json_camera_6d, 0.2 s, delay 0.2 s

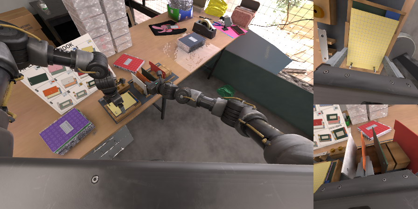R -60 -139 786, -62 -34 71, 73 -58 36, 1. L -225 4 714, 0 52 85, 68 63 -38, 100. Base. Camera 1427, 0 -52 -85
{"right": {"position": [-0.060, -0.139, 0.786], "rotation": [-0.291, -0.736, -0.612, 0.729, -0.585, 0.357], "gripper": 0.001}, "left": {"position": [-0.225, 0.004, 0.714], "rotation": [0.734, -0.580, 0.353, 0.679, 0.627, -0.382], "gripper": 0.100}, "base": [0.000, 0.000, 0.000]}

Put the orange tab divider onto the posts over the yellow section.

{"right": {"position": [-0.060, -0.139, 0.786], "rotation": [-0.291, -0.736, -0.611, 0.729, -0.585, 0.356], "gripper": 0.000}, "left": {"position": [-0.225, 0.005, 0.713], "rotation": [0.734, -0.580, 0.353, 0.679, 0.627, -0.383], "gripper": 0.110}, "base": [0.000, 0.000, 0.000]}
